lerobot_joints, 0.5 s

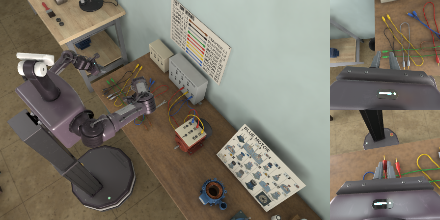R joints 77 7 -119 66 -66 32 -16, 370 -23 51, -55 13 -83, 24 97 -1, 11. L joints -12 29 13 130 -76 -60 68, 443 276 196, 58 0 -81, -27 -94 -19, 24. Torso joints 833. Base. Camera -23 -751 1520, 35 34 -87, 69 -72 0
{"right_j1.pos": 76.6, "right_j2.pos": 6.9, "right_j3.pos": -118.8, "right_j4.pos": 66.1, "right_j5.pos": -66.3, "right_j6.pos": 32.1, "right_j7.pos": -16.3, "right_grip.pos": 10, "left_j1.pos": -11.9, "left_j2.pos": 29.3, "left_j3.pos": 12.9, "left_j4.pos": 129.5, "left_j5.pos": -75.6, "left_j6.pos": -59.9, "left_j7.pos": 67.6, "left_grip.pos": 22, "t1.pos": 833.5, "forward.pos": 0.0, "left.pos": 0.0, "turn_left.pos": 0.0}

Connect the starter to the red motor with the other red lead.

{"right_j1.pos": 76.5, "right_j2.pos": 10.3, "right_j3.pos": -117.3, "right_j4.pos": 72.5, "right_j5.pos": -65.8, "right_j6.pos": 28.4, "right_j7.pos": -13.0, "right_grip.pos": 0, "left_j1.pos": 15.1, "left_j2.pos": 56.0, "left_j3.pos": -21.8, "left_j4.pos": 127.8, "left_j5.pos": -84.0, "left_j6.pos": -48.2, "left_j7.pos": 89.6, "left_grip.pos": 22, "t1.pos": 833.9, "forward.pos": 0.0, "left.pos": 0.0, "turn_left.pos": 0.0}
